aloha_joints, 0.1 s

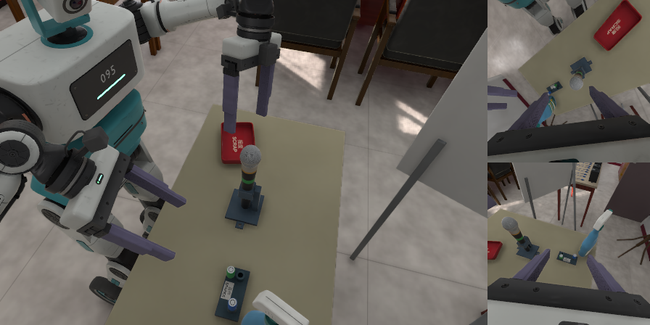R joints 59 66 -22 138 -101 93 41, 440 -239 290, 67 23 -70, 32 -95 0, 94. L joints 106 21 -68 83 -75 102 -127, 470 30 335, 9 -27 -96, 29 93 -24, 103. Torso joints 363. Base. Camera 637 -461 803, -21 61 -76, 92 38 5
[1.855, 0.371, -1.193, 1.450, -1.315, 1.776, -2.221, 0.80, 1.033, 1.147, -0.376, 2.403, -1.770, 1.630, 0.713, 0.73, 0.363, 0.000, 0.000, 0.000]

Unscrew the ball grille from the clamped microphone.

[1.896, 0.300, -1.284, 1.350, -1.303, 1.802, -2.424, 0.78, 1.216, 1.003, -0.565, 2.340, -1.793, 1.805, 0.854, 0.69, 0.364, 0.000, 0.000, 0.000]
